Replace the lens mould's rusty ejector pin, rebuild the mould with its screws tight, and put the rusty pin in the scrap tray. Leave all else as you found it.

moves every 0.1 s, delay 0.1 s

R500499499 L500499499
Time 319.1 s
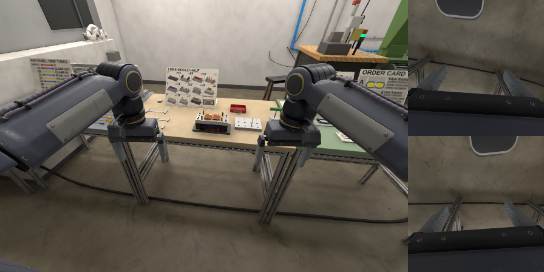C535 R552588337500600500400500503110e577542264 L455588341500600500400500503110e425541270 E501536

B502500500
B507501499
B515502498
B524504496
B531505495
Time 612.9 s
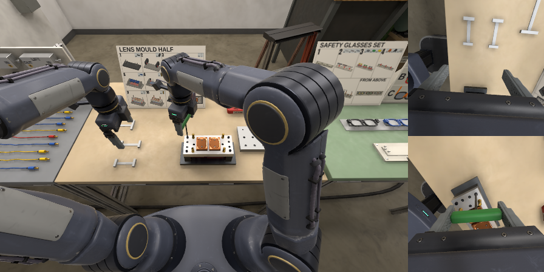C554 R482625351500600500536500593083e527542291 L429623339500600500500500600106e420537266 E500555

R501502499500500500500
R501500499500495500500
R501491499500482500500
R501481499500467500500
R504476497500454500500
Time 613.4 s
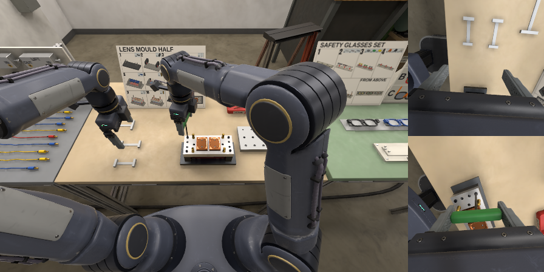C554 R482623351500600500519500598083e528542292 L429623339500600500500500600106e420537266 E500555

R508481495500445500500
R514489494500442500500
R519495492500440500500
R522498491500440500500
R522499491500440500500
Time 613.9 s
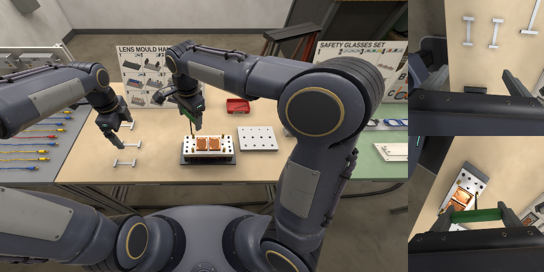C554 R488616348500600500428500569083e538540292 L429623339500600500500500600106e420537266 E500555

R521500491499441500500
R521499491500439500500
R521499491500440500500
R522499491500440500500
R522500491500440499500
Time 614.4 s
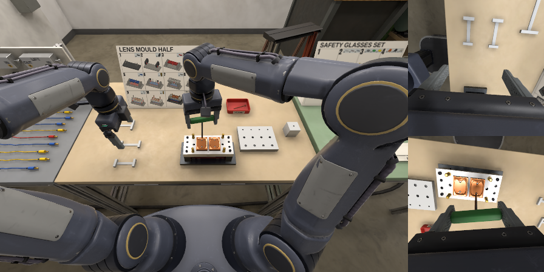C554 R498616344499600500405500469083e552539291 L429623339500600500500500600106e419537266 E500555

R522499491500439500500
R521499491500439500500
R521500491500440500500
R522500491500439500500
R522499491500440500500
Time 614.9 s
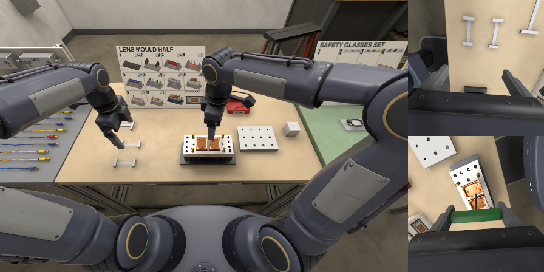C554 R510617340499600500493500400083e565538287 L429623339500600500500500600106e419537266 E500555

R521499491500440500500
R521499491501439500500
R521500492501440500500
R521500492500442499500
R518504493500450499500
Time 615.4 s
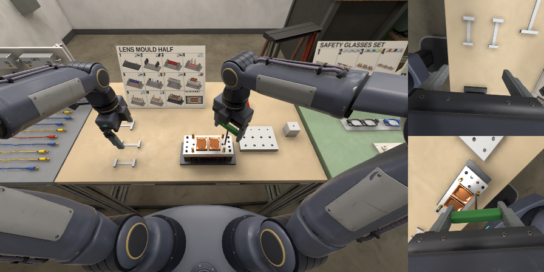C554 R520617336499600500579501438083e572538282 L429623339500600500500500600106e419537266 E500555

R514508494500461500500
R508507496500477500500
R503503498500491500500
hold
hold
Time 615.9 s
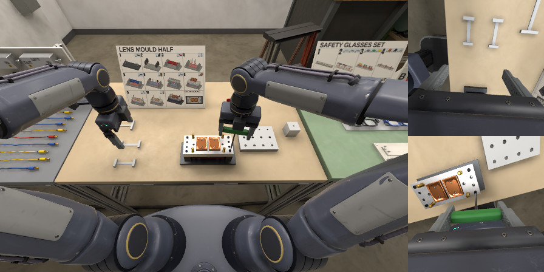C554 R525619334500600500598500481083e576539279 L429623339500600500500500600106e419537266 E500555

R500499499500500500500
R500500499
R500505499500503500500
R500511499500506500500
R500510498500505500500
R500506499
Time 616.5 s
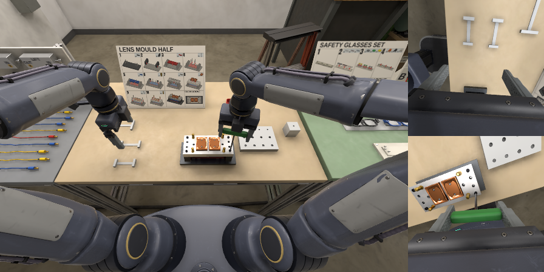C554 R525623334500600500597500476083e575539280 L429623339500600500500500600106e419537266 E500555

R500503499
R500502499
R500502499
R500502499500504500500
R501501499500524500500
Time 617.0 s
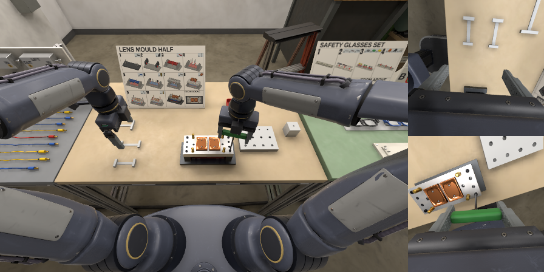C554 R524624334500600500597500475083e575539281 L429623339500600500500500600106e419537266 E500555

R501500499500546500500
R501501499500559500500
R501501499500562500500
R501501499500561500500
R500501499500561500500
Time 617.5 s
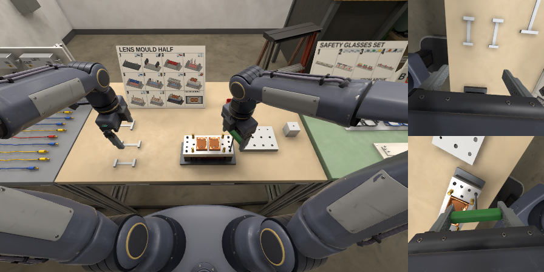C554 R525624335499600500533500406083e573538279 L429623339500600500500500600106e419537266 E500555

R500501499500561500500
R500501499500561500500
R501501498500560500500
R501501498500560500500
R501501498500560500500
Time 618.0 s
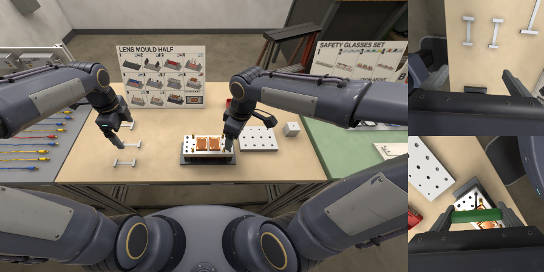C554 R525624334499600500441500420083e571537278 L429623339500600500500500600106e419537267 E500555

R500501499500562500500
R500501499499561500500
R500501499499562500500
R500501498500560500500
R500501498500560500500
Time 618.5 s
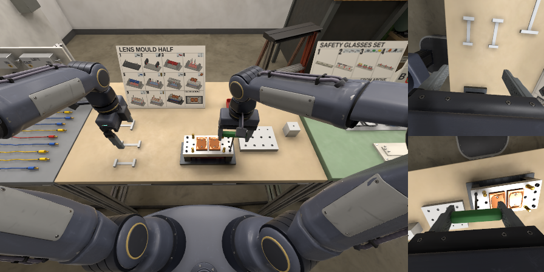C554 R524624334500600500404500527083e569536277 L429623339500600500500500600106e419537266 E500555

R501501498500561500500
R500501499500562500500
R500501499500562500500
R500501499499560500500
R501501499500561500500
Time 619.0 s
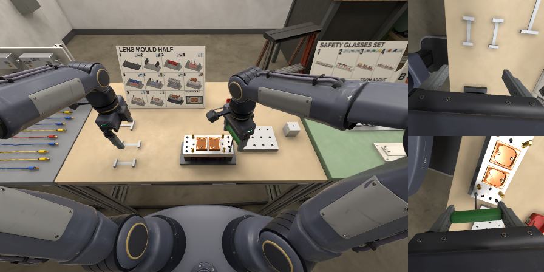C554 R524624334500600500468500595083e567535276 L429623339500600500500500600106e419537266 E500555

R500501498500562500500
R500501498500562500500
R500501499500557500500
R500501499500535500500
R500501499500515500500
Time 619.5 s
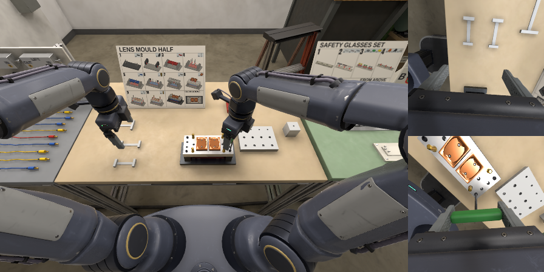C554 R524624334500600500565500576083e565535275 L429623339500600500500500600106e419537266 E500555

hold
hold
R501497499
R501495499500496500500
R500495498500476500500
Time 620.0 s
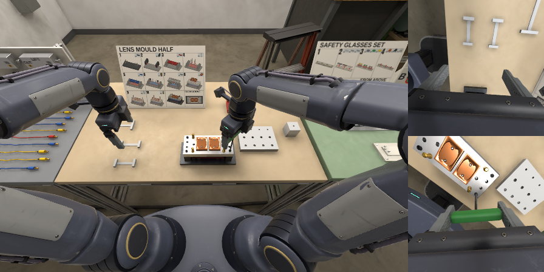C554 R524624334500600500569500572083e564534274 L429623339500600500500500600106e419537266 E500555

R500497498500454500500
R500499499500442500500
R501499499500439500500
R501499499500439500500
R501499499500439500500
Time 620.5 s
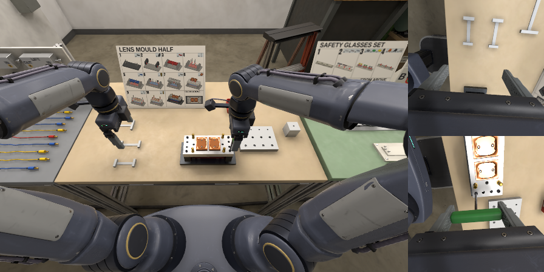C554 R524623334500600500479500598083e567535275 L429623339500600500500500600106e419537266 E500555

R501500499500439500500
R501500499500439500500
R500499499500439500500
R500499499500438500500
R501499499500438500500
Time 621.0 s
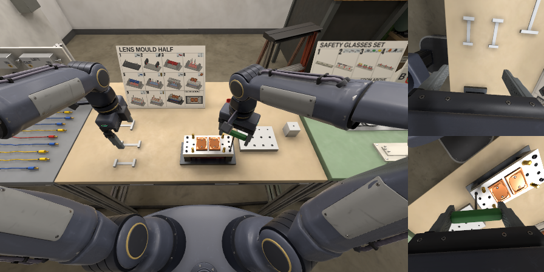C554 R525623334500600500407500537083e569536276 L429623339500600500500500600106e419537266 E500555

R501500499500438500500
R500500499500439500500
R500500499500438500500
R501499499500440500500
R501499499500439500500
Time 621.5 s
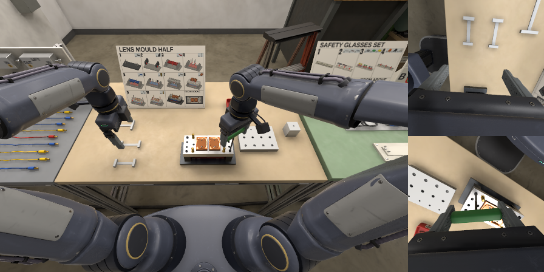C554 R525623334500600500433500425083e571537277 L429623339500600500500500600106e419537266 E500555

R500499499501439500500
R500499500501438500500
R500499500500438500500
R500500499500438500500
R500500499500439500500
